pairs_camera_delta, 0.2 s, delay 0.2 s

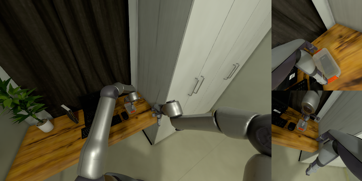R 150 194 674, 0 80 61, -16 -60 79, 106, tips 16 -12 136, 28 115 137, 5 116 138, -18 116 134. L -61 151 975, -2 77 63, 46 57 -68, 106, tips 17 12 136, 28 -115 137, 5 -116 138, -18 -116 134. Camera 803, 0 -80 -61

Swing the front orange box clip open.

R: position x=+0 y=+0 z=+0 | L: position x=+0 y=+2 z=+2 rotation rx=+0.2 ry=+0.1 rz=+0.0
